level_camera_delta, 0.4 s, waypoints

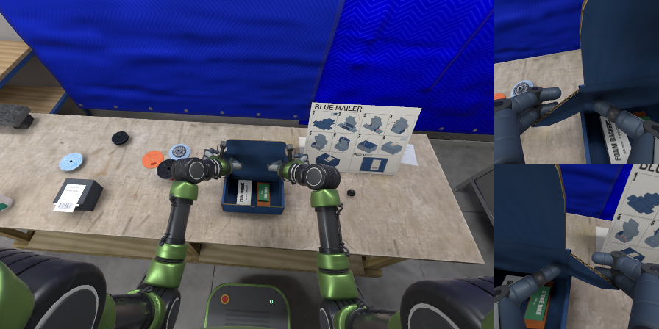R 148 705 472, 5 64 77, 98 -20 10, 41, tips 0 -29 129, 12 28 130, -12 29 131. L -85 705 485, 5 64 77, 96 20 -22, 41, tips 0 29 130, 12 -28 131, -12 -29 131. Base. Head 3 57. Camera 1792, 0 84 54, 100 0 0

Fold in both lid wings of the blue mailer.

R485497490491540543499t500500500i500500500m500498498 L513496488485460459498t500499500i500500500m500503498 B500500500
